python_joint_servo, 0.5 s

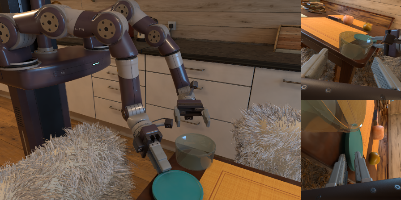R joints -22 79 4 92 56 -63 86, 583 -153 784, 77 -48 -41, 34 -22 91, 19. L joints 13 70 43 46 -77 -76 -158, 575 89 818, 50 -86 -14, -86 -50 1, 94. Torso joints 706. Camera 807 -615 1197, -47 80 -37, 86 50 0
right.servo_j([-0.389, 1.377, 0.077, 1.598, 0.982, -1.100, 1.500])
right.gripper.move(0.019)
left.servo_j([0.222, 1.216, 0.752, 0.799, -1.339, -1.330, -2.765])
left.gripper.move(0.094)
torso.move(0.706)

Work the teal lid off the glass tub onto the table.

right.servo_j([-0.402, 1.368, 0.084, 1.612, 0.991, -1.108, 1.509])
right.gripper.move(0.026)
left.servo_j([0.222, 1.217, 0.752, 0.799, -1.339, -1.330, -2.765])
